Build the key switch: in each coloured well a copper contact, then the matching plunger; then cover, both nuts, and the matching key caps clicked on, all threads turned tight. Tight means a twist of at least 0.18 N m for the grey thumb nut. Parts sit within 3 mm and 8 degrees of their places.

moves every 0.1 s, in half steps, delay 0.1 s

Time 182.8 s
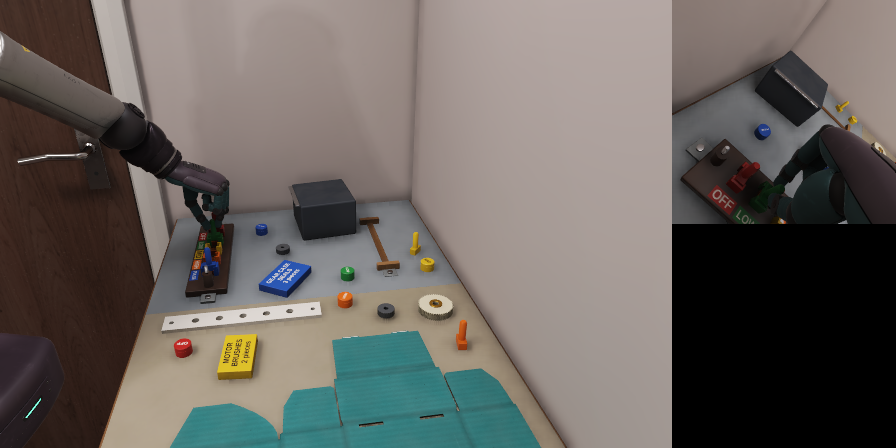C527 R441604467503600501596496529000t515534624i516554626m506545563r490543556l478542551e385502389

Rt502511497i502489496
Rt501505499i501495498
Rt500499500i500501500
Rt500498500i500502500
Rt500496500i499504500
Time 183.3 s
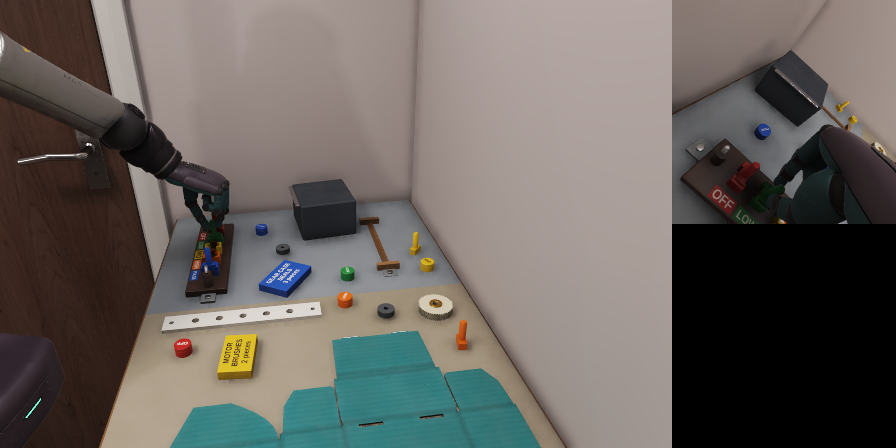C527 R441604467503600501596496529002t515533625i516555626m506545563r490543556l478542551e385502390

Rt500492500i498511500m500499503r500499502l501499502
Rt500494500i499510500m500500504r501497504l500499502
Rt500499500i499506500m500497506r500498506l501498505
Rm500499506r500499504l501497504
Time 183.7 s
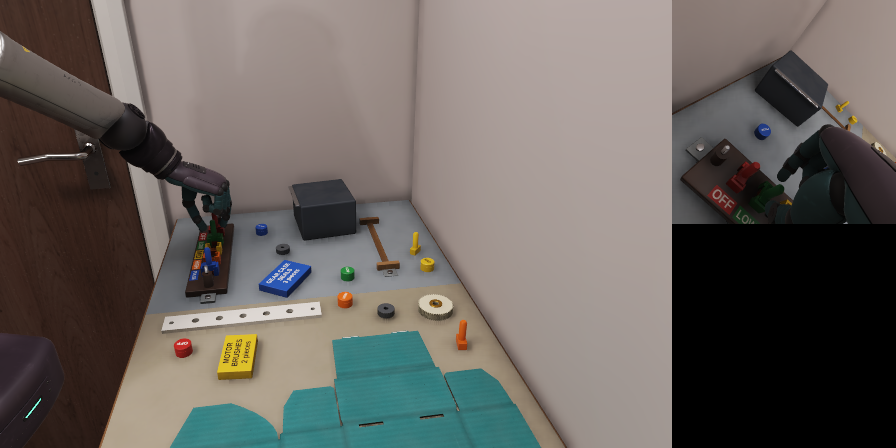C527 R441604467503600501596496529014t515526625i515565626m506544566r490541559l478541553e385502390

Rm500500504l501499505
Rm500501504r500500502l500499504
R498490499m500501503r500500502l500500502
R499474497m500500502r500500502l500500501
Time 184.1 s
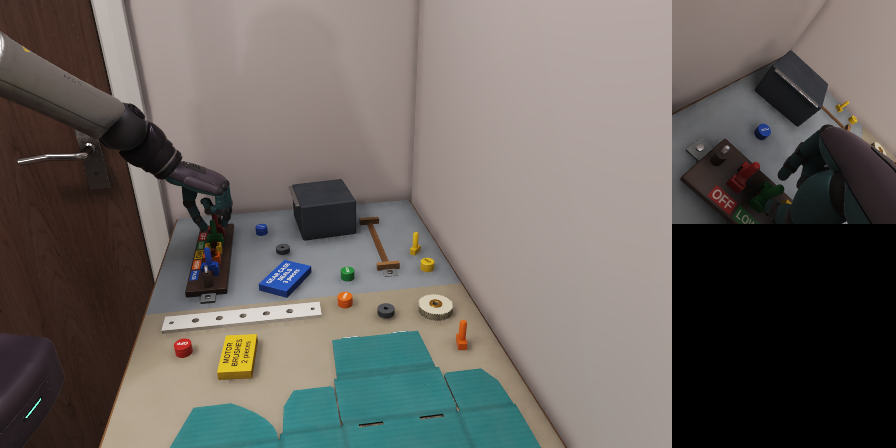C527 R441604467503600501596496529011t515528625i515566626m506543572r490540563l478539559e385502389

R512454488500506500500m500500502r500500502
R535438475500512500500r500500502
R566434452500520500500
R593440432500524500500
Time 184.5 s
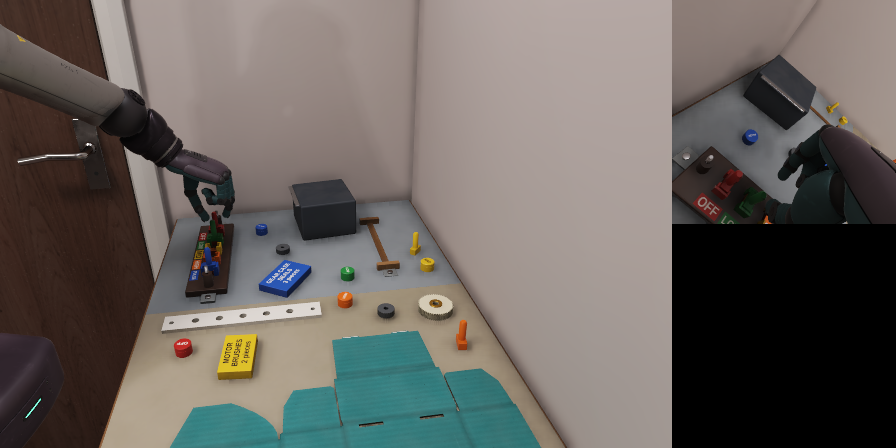C527 R443599466503600501596496526011t515528625i515566626m507543574r490540565l478539559e386500386

R614452415499528502500
R626464405499530502500
R629474403499530502500
R630482401500530500500
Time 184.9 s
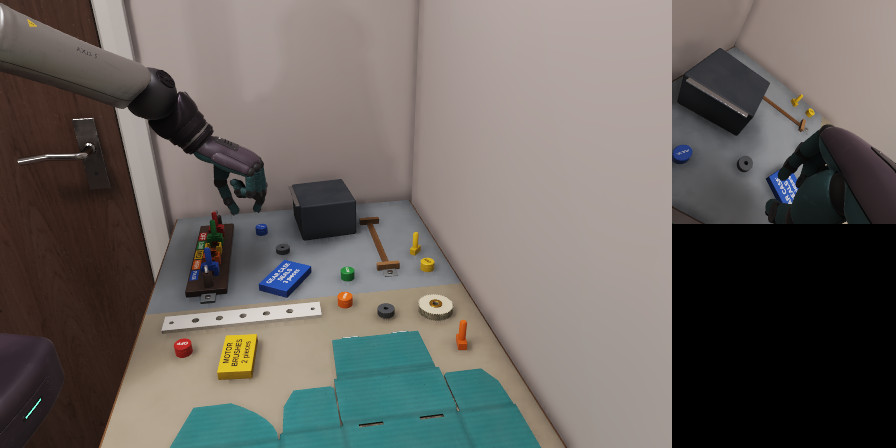C527 R463590452503600500599497510011t515528625i515566626m507543574r490540566l478539559e389498381

R632486402500530500500
R630490401500532500500
R633494400500532500500
R633498400500532500500
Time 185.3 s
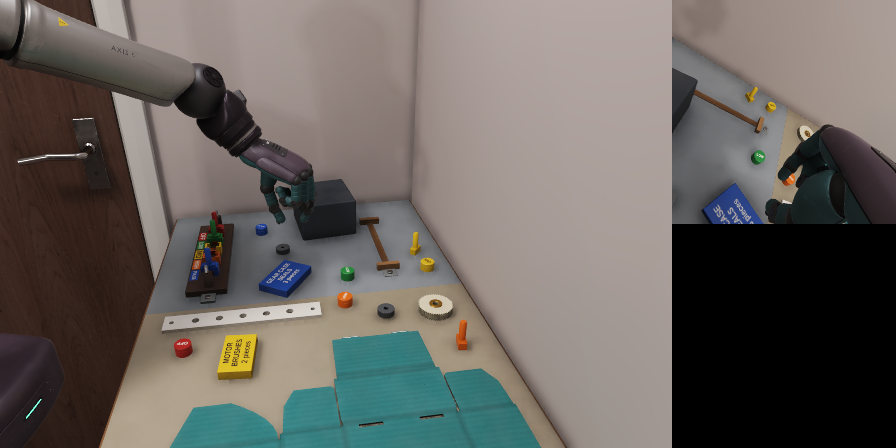C527 R484588437502600500600498492011t515528625i515566626m507543574r490540566l478539559e396499380

R633502400499530502500
R630506401499530502500
R630510401500530500500
R630516401500530500500
